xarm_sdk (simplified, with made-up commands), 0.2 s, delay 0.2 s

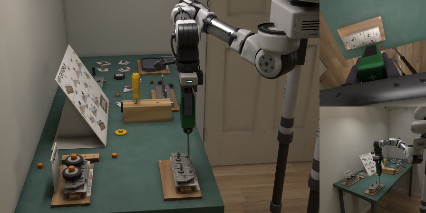R 542 118 228, -1 -1 -100, -4 -100 1, 42. Base. Camera 713 1332 781, -7 -91 -41, -100 8 -1
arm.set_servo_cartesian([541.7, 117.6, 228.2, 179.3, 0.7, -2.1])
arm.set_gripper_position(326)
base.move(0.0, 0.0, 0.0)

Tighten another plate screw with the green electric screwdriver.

arm.set_servo_cartesian([543.3, 119.6, 237.8, 180.3, -0.9, -1.5])
arm.set_gripper_position(247)
base.move(-0.1, 0.1, 0.0)
